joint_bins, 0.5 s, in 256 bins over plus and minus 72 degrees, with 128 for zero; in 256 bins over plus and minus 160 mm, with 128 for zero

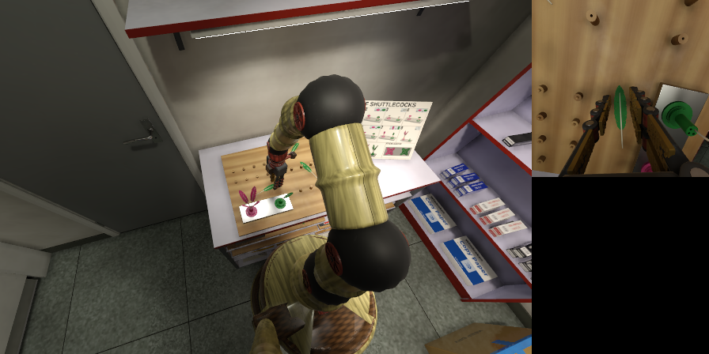R joints 7 3 51 97 0 28 -108, 483 -51 48, 0 0 -100, -98 -19 0, 31. Torso joints 240. Camera 41 167 897, 49 -19 -85, -35 -94 0

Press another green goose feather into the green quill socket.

128 130 129 127 128 126 128 60 128
